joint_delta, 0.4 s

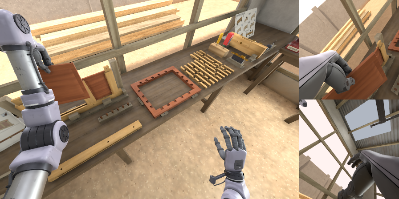R joints -39 29 134 57 32 -40, 398 -330 231, 99 0 -17, 17 0 99, 79, tips 15 0 124, 25 93 125, 5 94 125, -15 94 122, -37 92 108. L joints 72 13 72 3 -110 -1, 656 401 427, -6 4 -100, -99 -16 5, 3, tips 15 -32 123, 21 -50 125, 5 -49 124, -11 -47 121, -28 -46 108. Torso joints 428. Base. Head -3 54. Camera 233 -4 752, 59 -3 -81, -5 -100 0

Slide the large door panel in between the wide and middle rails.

R501498500499498500501t500500500i500501500m500501499r500500500l499501500 L621528380460525510497t504458477i498528482m500510494r500505498l500501500 B500500500 E499500
